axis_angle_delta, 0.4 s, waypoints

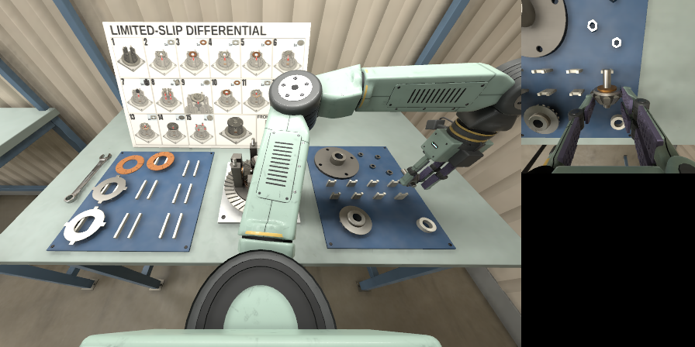R 525 -424 86, 0 0 -100, -1 -100 0, 41. Base. Head 0 50. Camera 233 0 459, 64 0 -77, 0 -100 0

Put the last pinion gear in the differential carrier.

position: 0.8 12.4 5.8; rotation: 0.00 -0.02 -1.00 26.1; gripper: 3.2
